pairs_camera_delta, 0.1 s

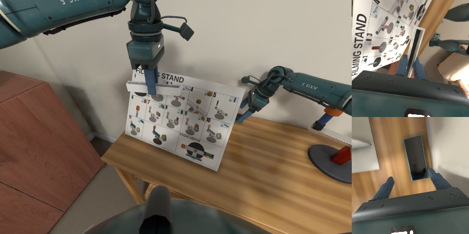R 308 -22 646, -32 60 73, 35 -64 68, 91. L -62 -81 378, -1 74 68, -16 67 -73, 18. Base. Head -6 43. Camera 488, 0 -73 -68

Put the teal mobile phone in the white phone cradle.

R: position x=+0 y=+0 z=+3 | L: position x=+0 y=+0 z=+0 grip=-18 | base forward=+0 left=+0 turn_left=+0.0 | head pan=+0.1 tilt=+0.0
